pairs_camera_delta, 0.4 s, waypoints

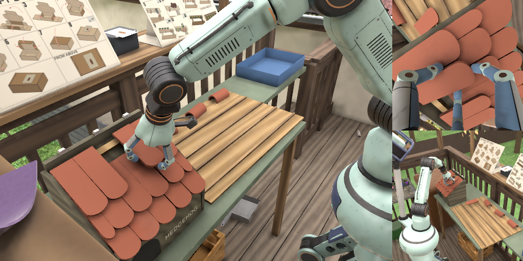R -118 64 774, -23 64 73, -19 71 -68, 62, tips 0 -40 146, 33 19 146, -34 20 146. Base. Camera 728, -4 -82 -57

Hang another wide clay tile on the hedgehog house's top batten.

position x=+1 y=+0 z=+0 rotation rx=+0.1 ry=+0.0 rz=+0.1 grip=+12 thumb thumb_x=+0 thumb_y=-6 thumb_z=+0 index index_x=+6 index_y=+4 index_z=+0 middle middle_x=-6 middle_y=+3 middle_z=+0 | base forward=+0 left=+0 turn_left=+0.0
